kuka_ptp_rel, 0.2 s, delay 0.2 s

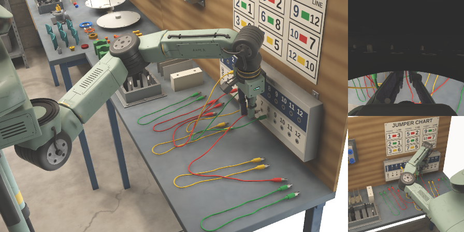R joints -27 109 83 81 -96 -102 -48, 804 -111 122, 14 15 -98, -8 -98 -16, 11. Torso joints 606. Base. Camera 177 -955 829, 34 75 -56, 88 -46 -9

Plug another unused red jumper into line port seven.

PTP_REL {A1 0.76, A2 -0.21, A3 0.32, A4 -1.45, A5 0.41, A6 0.03, A7 0.78}
GRIP(0.0)
